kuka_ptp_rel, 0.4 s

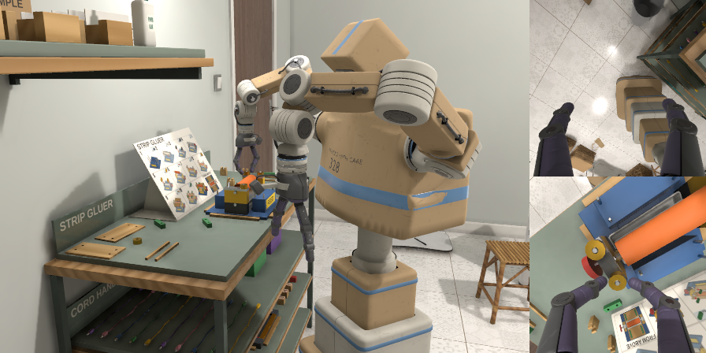R joints 30 130 -53 109 -61 27 74, 137 -625 942, 0 0 -100, 97 25 0, 30, tips 0 -24 146, 0 23 146. L joints 125 27 -106 101 -84 29 -108, 391 219 995, 0 0 -100, 0 -100 0, 126, tips 0 75 146, 0 -74 147. Torso joints 443. Base. Camera 814 1007 1354, -41 -88 -24, -91 42 -1

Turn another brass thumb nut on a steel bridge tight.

R: PTP_REL {A1 -0.90, A2 0.10, A3 -0.10, A4 0.14, A5 0.85, A6 -0.03, A7 -7.07}
R: GRIP(6.5)
R: SET_thumb({thumb_x 0.0, thumb_y 8.5, thumb_z -2.0})
R: SET_index({index_x 0.0, index_y -10.1, index_z -2.8})
